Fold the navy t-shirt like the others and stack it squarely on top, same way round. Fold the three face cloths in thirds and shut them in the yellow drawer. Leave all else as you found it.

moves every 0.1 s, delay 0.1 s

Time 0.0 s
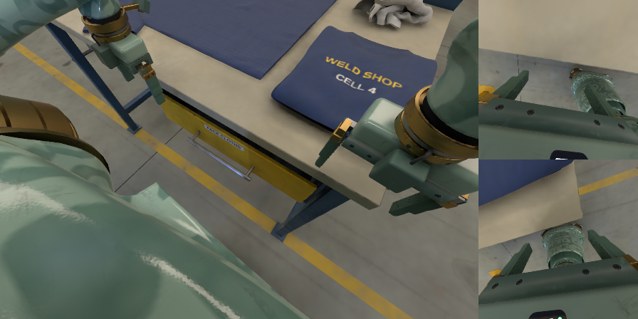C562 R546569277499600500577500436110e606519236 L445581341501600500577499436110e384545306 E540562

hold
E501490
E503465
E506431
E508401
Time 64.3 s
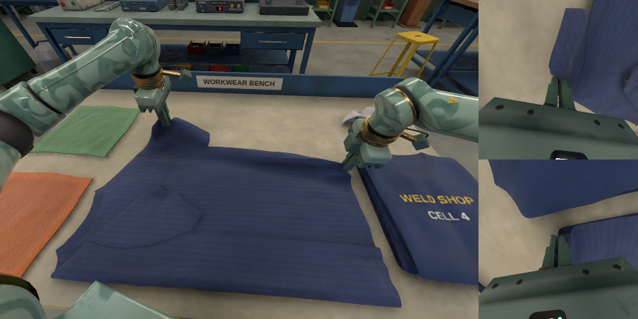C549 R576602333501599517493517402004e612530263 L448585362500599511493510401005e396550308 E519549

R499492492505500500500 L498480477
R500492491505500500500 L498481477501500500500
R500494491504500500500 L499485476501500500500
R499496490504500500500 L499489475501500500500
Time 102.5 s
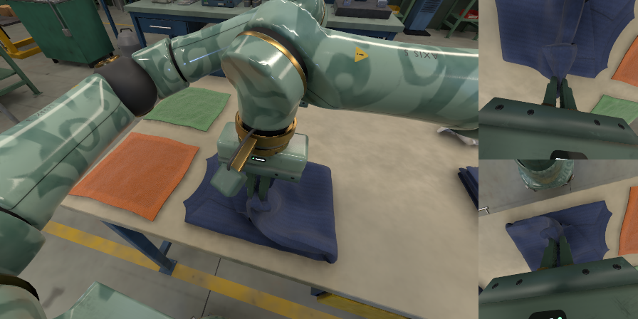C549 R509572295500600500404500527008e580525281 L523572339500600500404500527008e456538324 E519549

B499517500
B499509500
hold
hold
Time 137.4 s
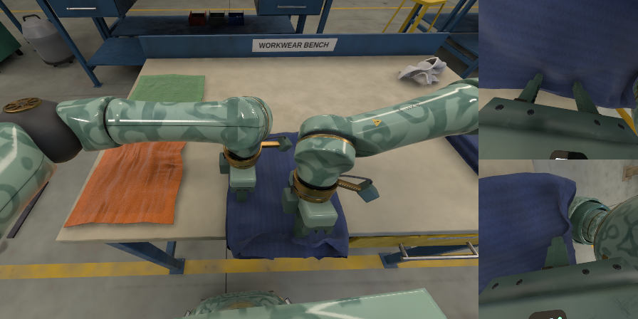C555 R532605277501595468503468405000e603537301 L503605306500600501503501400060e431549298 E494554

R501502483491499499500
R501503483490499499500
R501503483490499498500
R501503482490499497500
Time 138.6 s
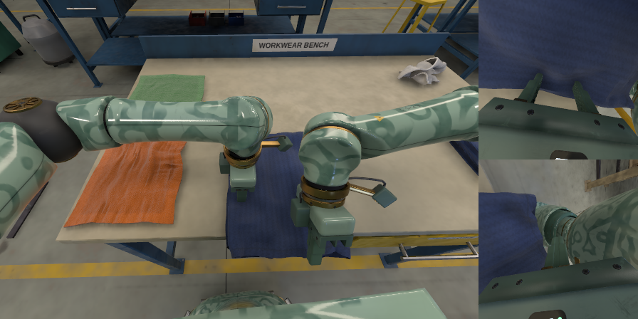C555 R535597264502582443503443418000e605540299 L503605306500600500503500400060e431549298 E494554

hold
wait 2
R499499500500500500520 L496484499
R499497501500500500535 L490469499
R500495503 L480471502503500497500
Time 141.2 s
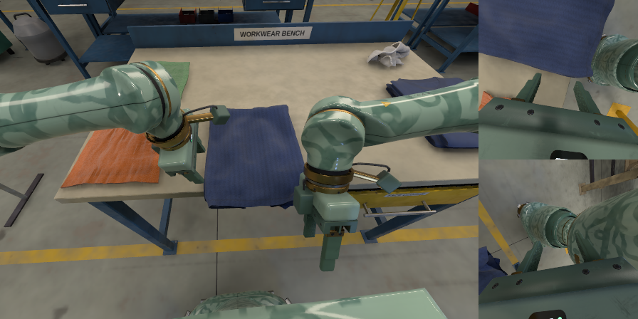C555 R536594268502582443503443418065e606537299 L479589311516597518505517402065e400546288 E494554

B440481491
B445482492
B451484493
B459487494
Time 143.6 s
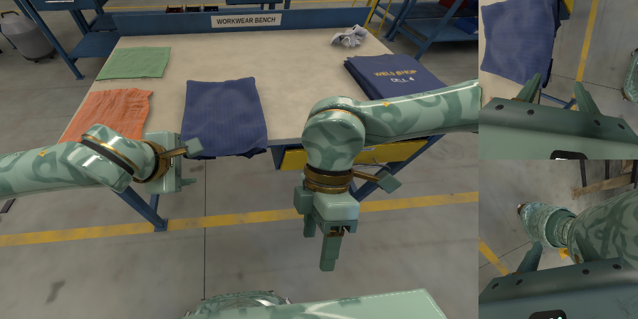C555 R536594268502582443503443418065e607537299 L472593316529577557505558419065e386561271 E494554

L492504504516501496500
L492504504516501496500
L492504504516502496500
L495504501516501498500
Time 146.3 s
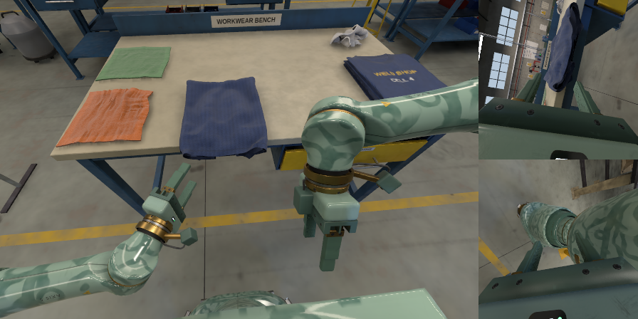C555 R536594268502582443503443418065e606537299 L469602314532508594501600491065e384584242 E494554

R488503497498504506500
R483504495498506508500e502507498
R478504494497507510500e500507499
R473503494496509512500e502510498
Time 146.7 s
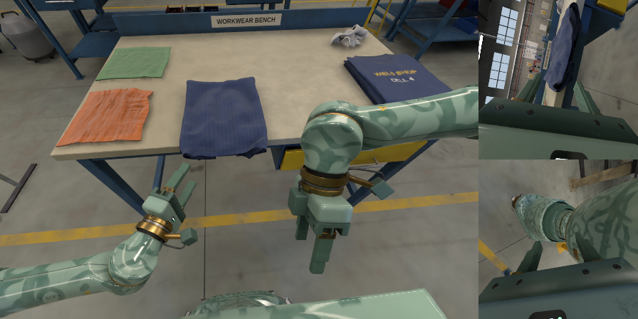C555 R530595266490580441503441419065e607541298 L469602314532508594501600491065e384584242 E494554

R469502495495512514500e504515496
R465500496493515516500e505517494
R461497497492518517500e505518493
R459494500491520517500e505519492
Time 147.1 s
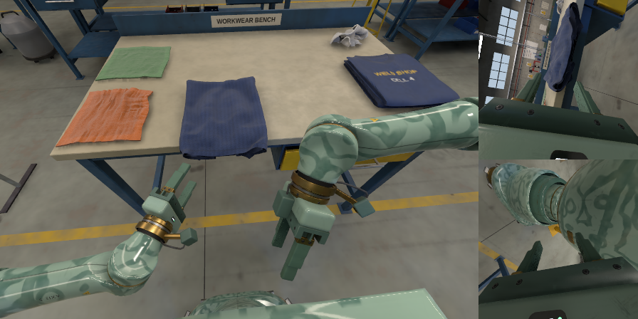C555 R515596264463570439501434425065e608547296 L469602314532508594501600491065e384584242 E494554

R458491505490522518500e505521491
R459489511489525518500e506521490
R462486517487528518500e506522488
R466485523486530517500e507522486
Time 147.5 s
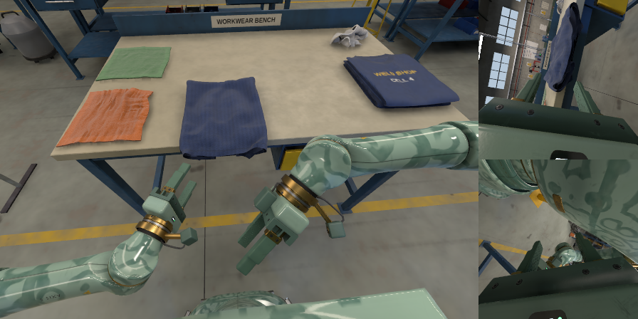C555 R498592267428547448496423436065e609556293 L469602314532508594501600491065e384584242 E494554

R471486530486532517500e506522485
R479488536485533516500e506521484
R487491541484533514500
R495495544485534513500
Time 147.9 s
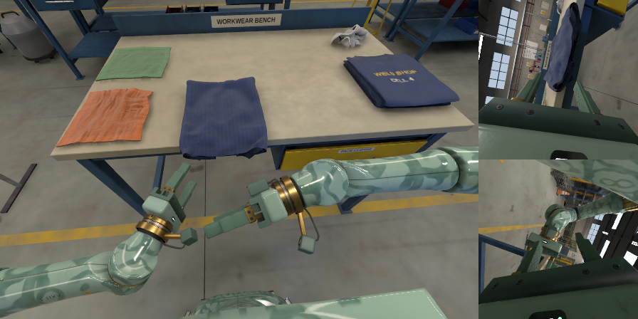C555 R487587281404519482490410458065e612565287 L469602314532508594501600491065e384584242 E494554

R504499545486534512500
R512504545486533510500e505517483
R519509542487532509500e505514485
R525513539489531507500e504513484
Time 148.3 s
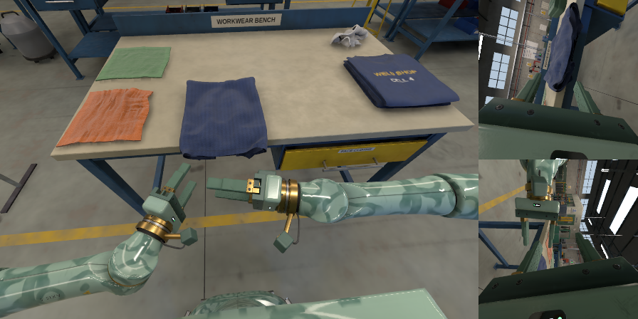C555 R490588300404504527491402483065e614572280 L469602314532508594501600491065e384584242 E494554

R529515534490529506500e504512484
R532517528491527504500e504511485
R532517523493525503500e503510486
R532516518494522502500e502509487
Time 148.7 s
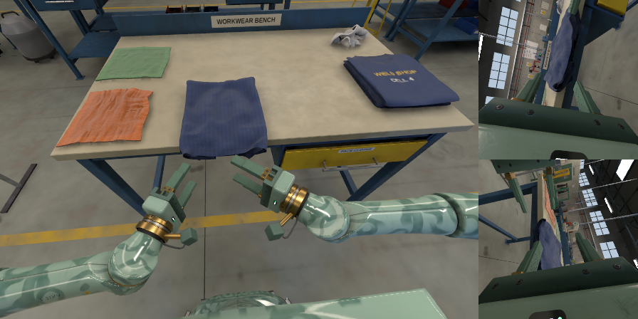C555 R500593312420503560495400498065e615575275 L469602314532508594501600491065e384584242 E494554

R529514513495519501500e502507489
R526513510496516501500e501507490
R521510507498513500500e501505492
R517508504498510500500e500504494
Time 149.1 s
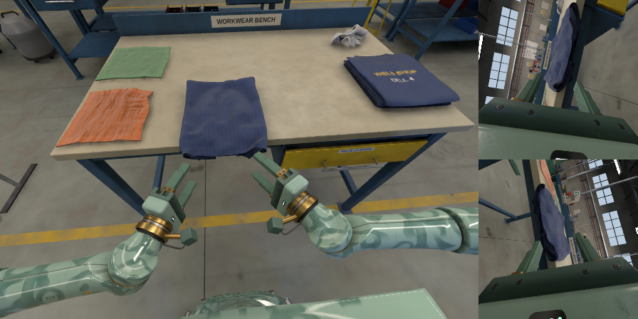C555 R514600319441507581499400507065e617579269 L469602314532508594501600491065e384584242 E494554

R511505502499507500500e500502496
hold
R501500500
hold
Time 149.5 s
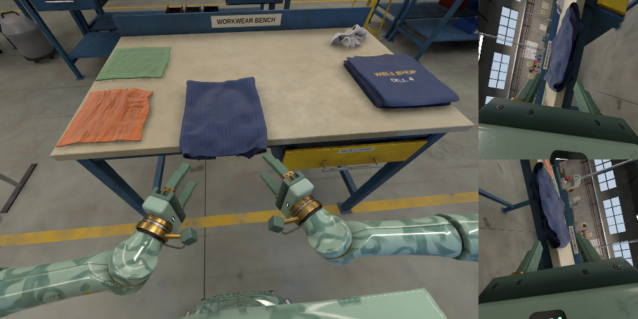C555 R518603320448508585499400508065e617580268 L469602315532508594501600491065e384584242 E494554

hold
R500500500500500500507 L500500500500500500508
R500501501 L500501501
R499502503 L499502503
R499503504501500500500 L498502504501500501500
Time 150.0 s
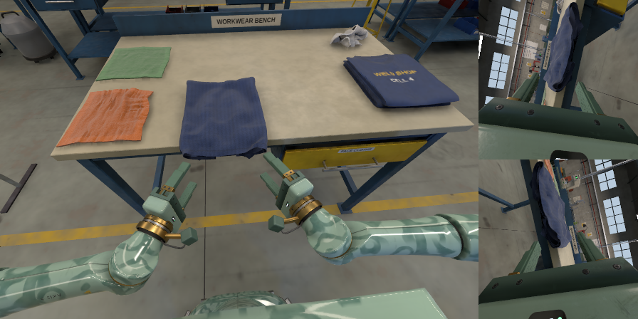C555 R518603320448508585499400509072e617580268 L469603315532508594501600491073e384584242 E494554

R499504504 L498503503
R499503503 L498503503501501500500
R499503503501500500500 L498503503
R499503504 L498503504501500500500
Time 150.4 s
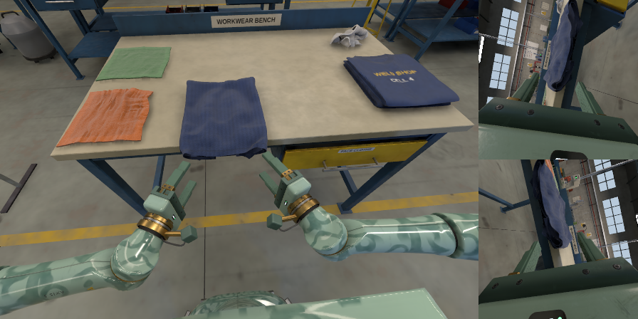C555 R518605322448507585499400507072e615580269 L468604317533507594501600493073e384583243 E494554

R500504504501500500500 L499503503
R500503503501500501508 L499503503501500500507
R499504503 L498503503
R499503504501500500500 L498502504501500500500
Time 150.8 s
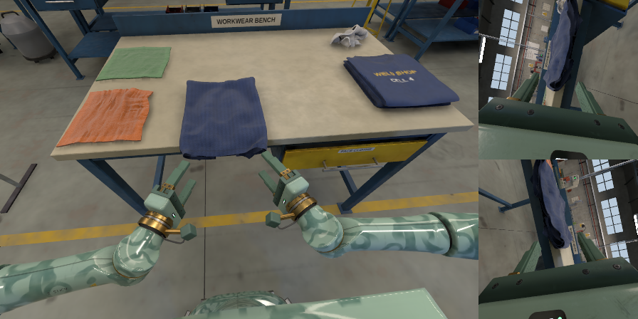C555 R517606324448505585500400506080e614581269 L468606318533505594501600494080e384584243 E494554

R499503504 L498503504
R499503503 L499503503501500500500
R499503503501500500500 L499502503
R500504504 L498503503501500501500
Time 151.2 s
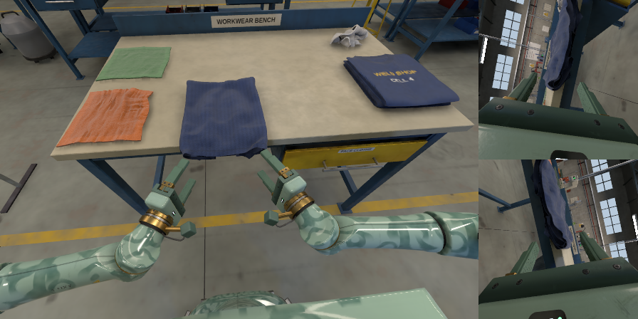C555 R517608325448505585500400505080e614582269 L467607320533504594501600495080e384584243 E494554

R500504504 L498503504
R499503504501500500500 L499502504e500499505
R499502504 L499501504
R498500504 L500501505
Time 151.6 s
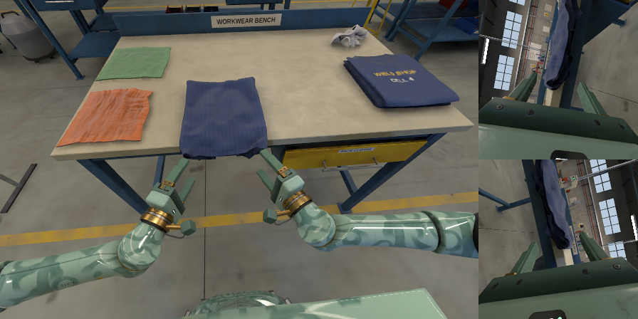C555 R517609327448503585500400504080e613583270 L466608322533504594500600496080e385584244 E494554

R498499504 L501500505
R498500505 L501499505
R498500505 L501500505
R498500505 L501500506
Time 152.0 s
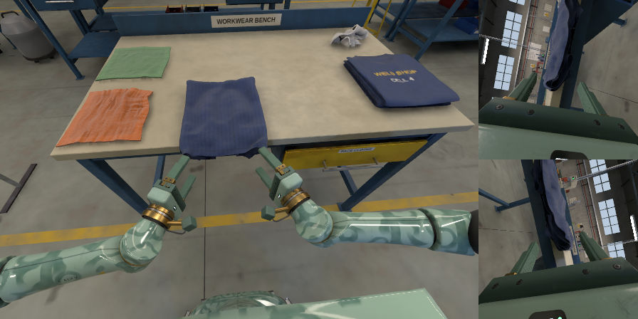C555 R516609329448503585500400503080e612583271 L467608324532504595500600496080e385584246 E494554

R498500505 L501500506
R498500505 L501500505
R498499505 L501500505
R498499505 L501499505
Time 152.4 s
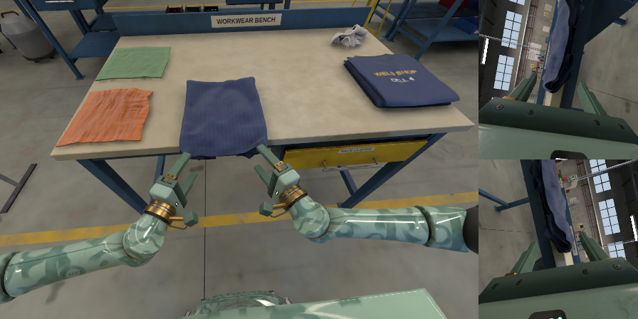C555 R515610332448503585500400503080e610583272 L467608327532504595500600496080e386584247 E494554

R498500504 L501499505
R498500504 L501500505
R498500505 L501500505
R498500505 L501500505
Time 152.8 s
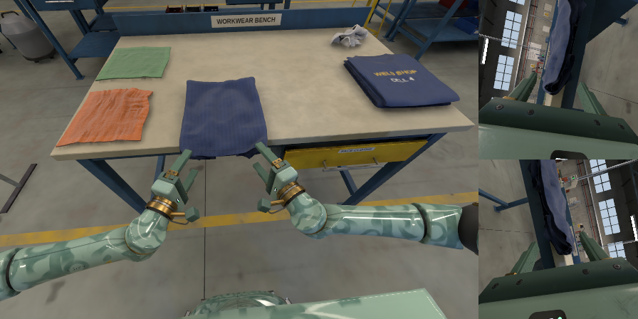C555 R514610334448503585500400503080e609583273 L467608329532504595500600496080e387584249 E494554

R498500505e497498505 L501500505
R498500505e497498506 L501500505
R498499505 L501500505
R498500504 L501500505
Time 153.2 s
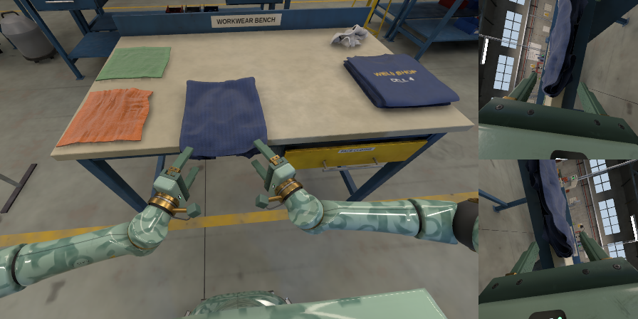C555 R513610336448503585500400503080e608583275 L468609332532504595500600496080e388585250 E494554

R498500504 L501499505
R498500505 L501500505
R498499505 L501500506
R498499505 L501500506
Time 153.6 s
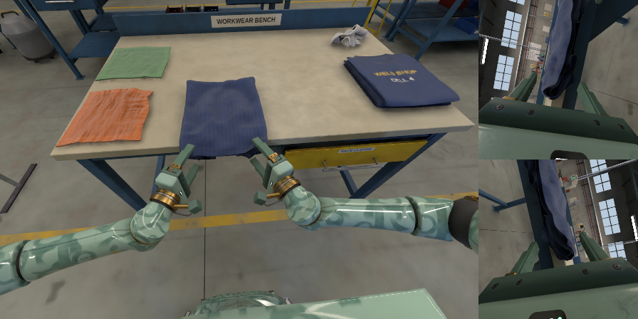C555 R512610339448503585500400503080e607583276 L468609334532504595500600496080e389585251 E494554

R498499505 L501500505
R498500505 L501499505
R498500505 L500499505
R498500504 L501500505
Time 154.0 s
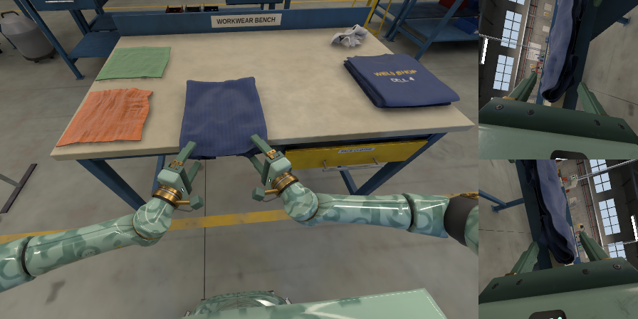C555 R511610341448503586499400503080e606583277 L469609336532504595500600496080e390585253 E494554

R498500504 L501500505e502498506
R499500503 L501500503
hold
hold
